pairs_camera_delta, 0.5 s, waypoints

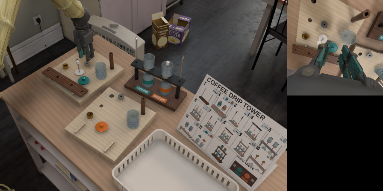R -288 -206 1572, -1 67 75, 83 43 -37, 34. Base. Camera 2089, 2 -67 -75

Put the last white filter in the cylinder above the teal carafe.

position x=-59 y=+2 z=+42 rotation rx=+0.1 ry=+0.0 rz=+0.6 | base forward=+0 left=+0 turn_left=+0.0
